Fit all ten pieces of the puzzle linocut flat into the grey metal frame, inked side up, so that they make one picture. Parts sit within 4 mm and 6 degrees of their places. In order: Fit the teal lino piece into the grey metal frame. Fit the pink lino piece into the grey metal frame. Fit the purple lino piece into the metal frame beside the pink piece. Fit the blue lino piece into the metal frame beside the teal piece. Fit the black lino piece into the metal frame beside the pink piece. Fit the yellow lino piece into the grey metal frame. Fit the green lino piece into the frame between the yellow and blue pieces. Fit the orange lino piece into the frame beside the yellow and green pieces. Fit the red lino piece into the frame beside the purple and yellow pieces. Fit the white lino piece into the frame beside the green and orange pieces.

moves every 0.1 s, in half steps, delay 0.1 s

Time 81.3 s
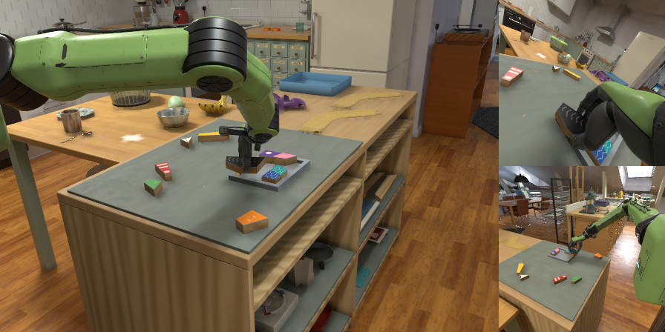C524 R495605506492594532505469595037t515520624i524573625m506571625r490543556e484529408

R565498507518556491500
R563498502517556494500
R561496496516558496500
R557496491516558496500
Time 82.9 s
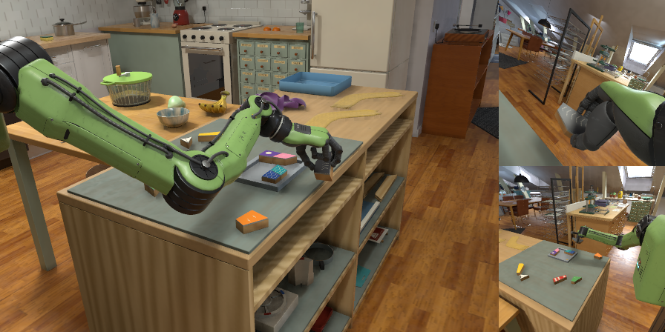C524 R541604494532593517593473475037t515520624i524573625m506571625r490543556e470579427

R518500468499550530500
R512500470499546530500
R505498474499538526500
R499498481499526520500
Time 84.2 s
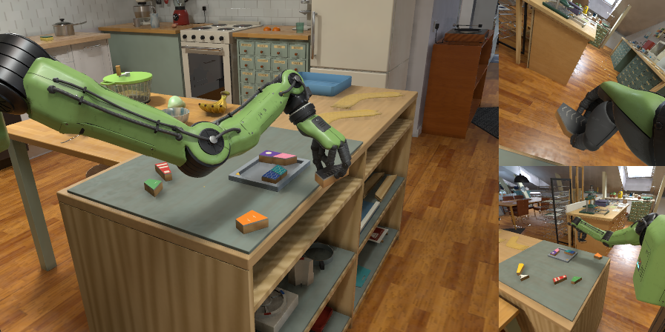C524 R541605491507599507578499438037t515520624i524573625m506571625r490543556e471573447

B500500557
R497498503 B500500560
R498498500 B500500554
B500500541
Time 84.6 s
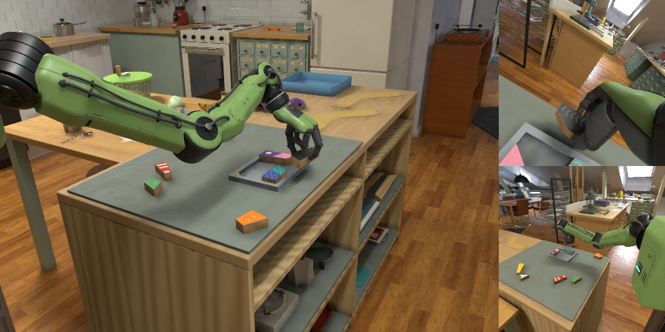C524 R525605523506600508588499452037t515520624i524573625m506571625r490543556e465573467

B500500522
R502500498
R504500498
hold
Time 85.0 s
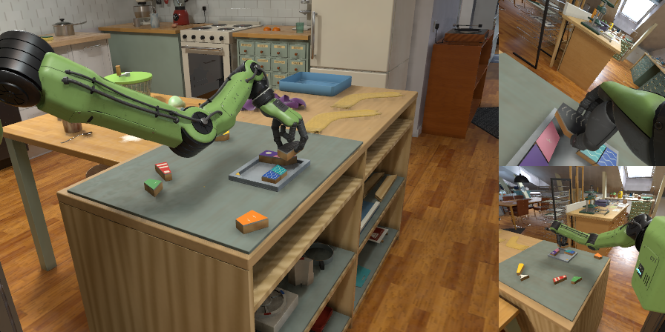C524 R522605529505600508590499456037t515520624i524573625m506571625r490543556e463573471

hold
R498498500
hold
hold
hold
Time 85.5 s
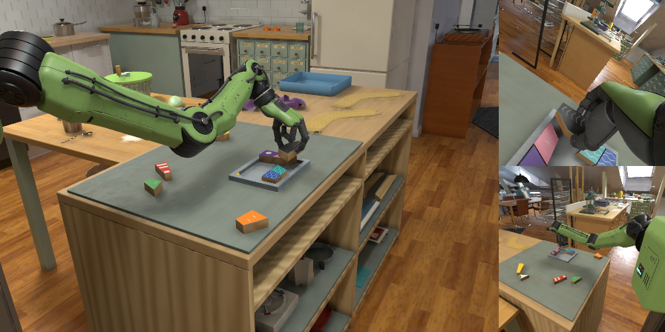C524 R522605529505600508589499455037t515520624i524573625m506571625r490543556e463573471

hold
R498506500
R498516500
R500522502500498500500
R500524502
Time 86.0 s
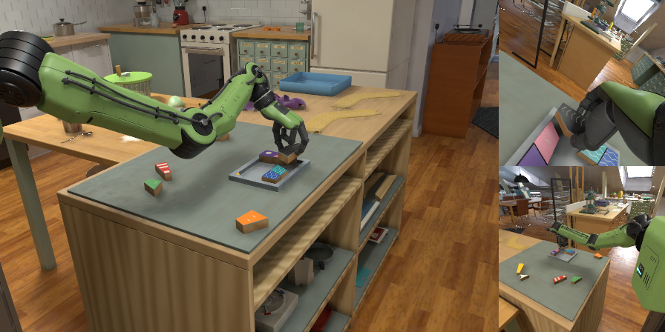C524 R522608529505600508590499456037t515520624i524573625m506571625r490543556e463574470

R498522500
R498518500
R498516500
R498516500
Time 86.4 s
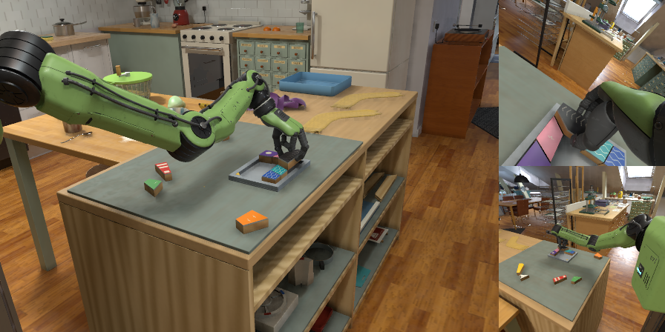C524 R522612529505600508590499456037t515520624i524573625m506571625r490543556e462576470

R498518500502500500500
R498518500
R498514500
R500510500
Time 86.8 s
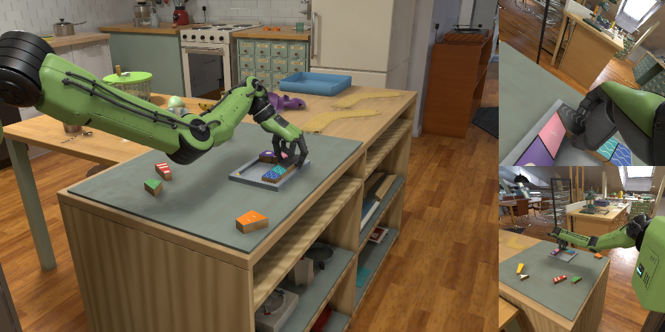C524 R521616529505599509590499456037t515520624i524573625m506571625r490543556e461577469

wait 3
Rt502512498i499494499m500495499
Rt501504500i500498500m500498500
Rt500499500i500501500m500501500
Rt500498500i500502500m500502500
Rt500497500i500503500m500503500
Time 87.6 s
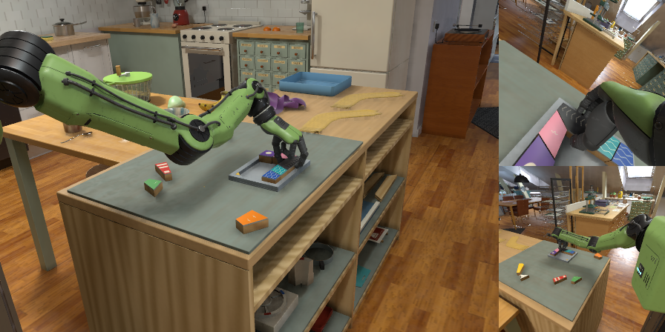C524 R521617529505599509590499456041t515518625i524575625m506573626r490543556e461577470

Rt500496500i500504500m500504500
Rt500493500i500506500m500510500r500498504
Rt500495500i500505500m500511499r500497506
Rm500509499r500498508
Rm500502500
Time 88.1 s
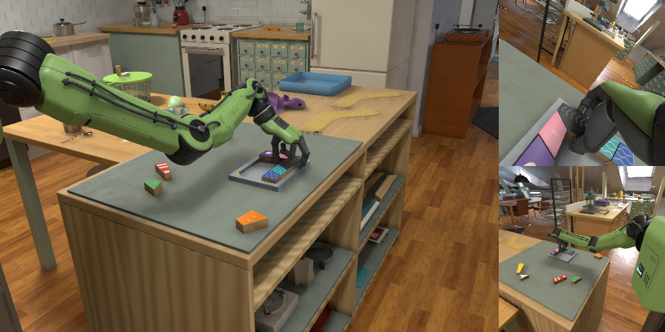C524 R521617529505599509590499456055t515512625i524581625m506583625r490540561e461577469

Rm500498500r500500504
hold
Rm500498500
hold
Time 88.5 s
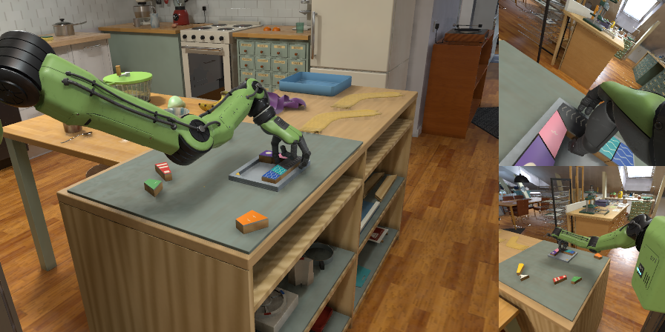C524 R521617529505599509590499456055t515511625i524581625m506582625r490540566e461577469

hold
R500492500
R500484500
R498478500
R498476502498498500500t500504500i500496500m500496500
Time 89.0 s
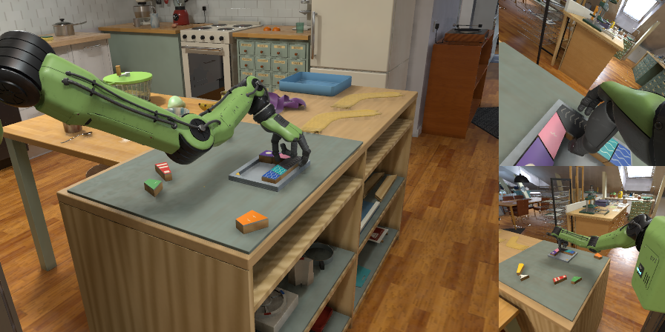C524 R521614529505599509590499456055t515511625i524581625m506582625r490540566e462576470

R493472511498492502500t500505500i500495500m500495500
R486470522496482502500t500505500m500495500
R472478540493468505500t500502500i500499500m500499500
R462488555491456507500t500506499i499496499m500497499r500500499
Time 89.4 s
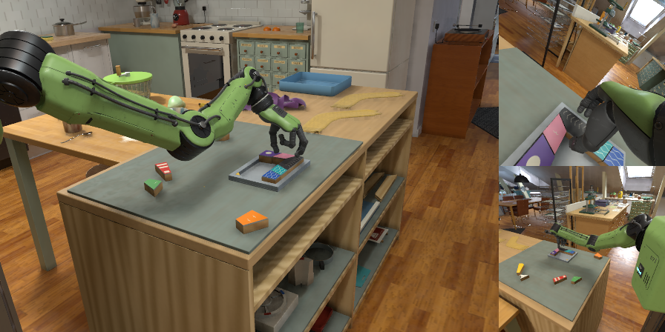C524 R518608534502600506595500469046t515516625i524577625m506577625r490540566e461575472

R455496566489448507500t500502500i500498500m500499500r500501500
R450500572489442507500t500507499i500496500m500496500r500501499
R447502575489440505500t500498500i500502500m500501500r500500501
R446502573490440501500i500502500m500501500
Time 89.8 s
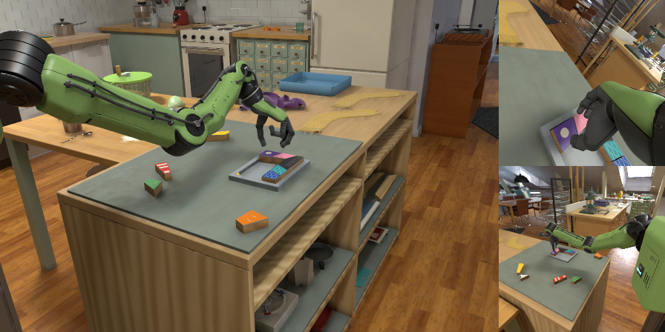C524 R508608548496600497599504511038t515521624i524574625m506574625r490541565e456575480

R444502571490440499500
R442500573490440499500
R440500574492442497500
R440500572491440493500
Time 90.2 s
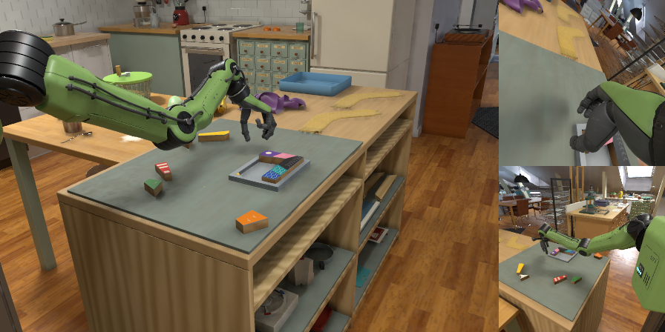C524 R496608563500599488585506553043t515517624i524576625m506576625r490540566e448575488

R438500570491440491500
R436500568493440489500
R433500566492442487500
R433500566492442487500
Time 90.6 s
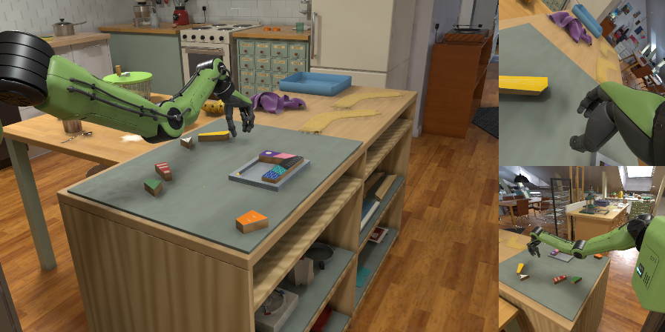C524 R483608578515598485554505584043t515517624i524576625m506576625r490540566e440574496

R433500566492442485500
R433498564494442483500
R436498558496448482500
R441498549498454482500
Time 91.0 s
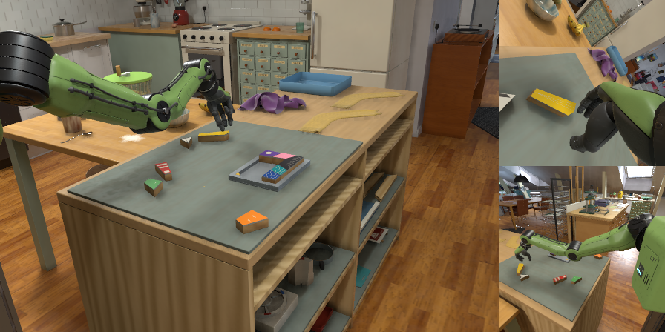C524 R469608592532594489515506599043t515517624i524576625m506576625r490540566e431570504

R456498535498466486500
R471498524499478492500
R485500512500490496500
hold
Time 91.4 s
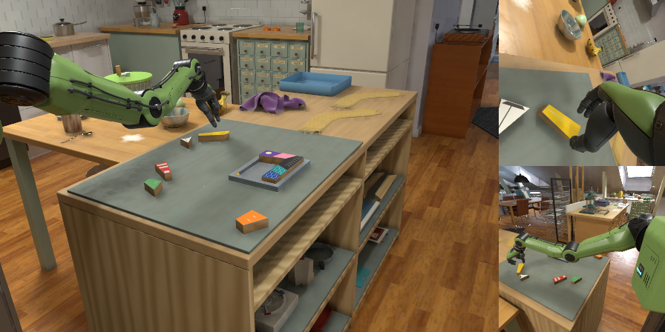C524 R463608597541591495497507600043t515517624i524576625m506576625r490540566e427569506

hold
hold
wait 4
R498512500
R498526500
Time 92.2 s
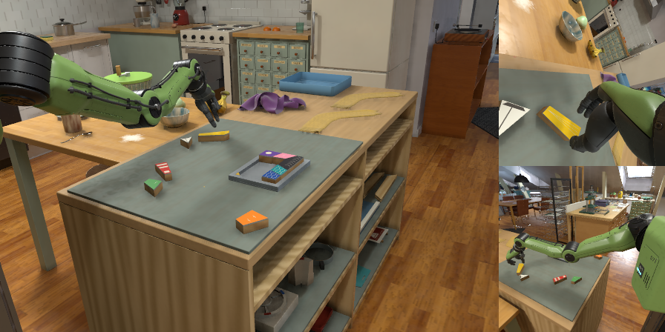C524 R463609597540591495497506600043t515517624i524576625m506576625r490540566e427569506

R498540500500500502500
R498544500t500504500i500496500m500497500
R498536500t500505500m500496500
R500522500i500495500m500496500
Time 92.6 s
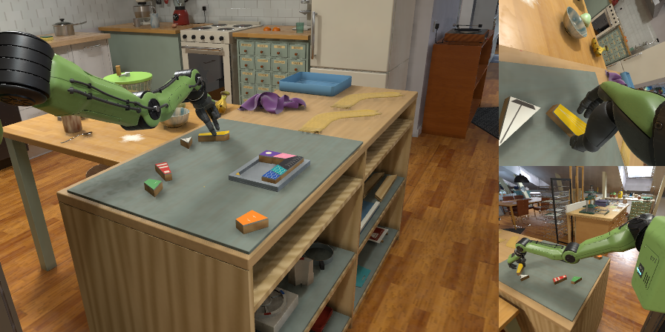C524 R462617597540592495497506600038t515520624i524573625m506574625r490540566e426571506

R500510500t500504500i500496500m500496500
Rt500503500i500496500m500496500
Rt500503500i500496500m500496500
Rt500504500i500496500m500496500
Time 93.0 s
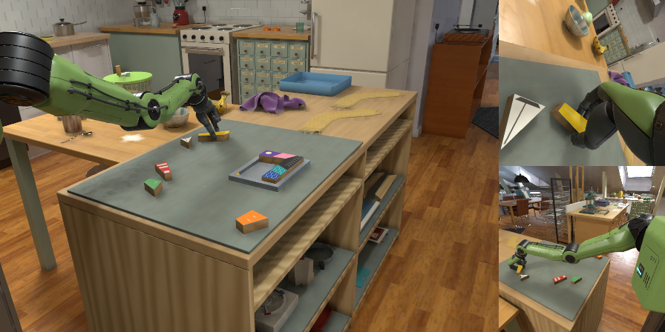C524 R463619597540592495497506600030t515524624i524568625m506569625r490540566e426571506

Rt500499500i500495500m500501500
Ri500498500
Rt500506499m500497499r500500499
Rt501513498i499497499m500494499r500500497
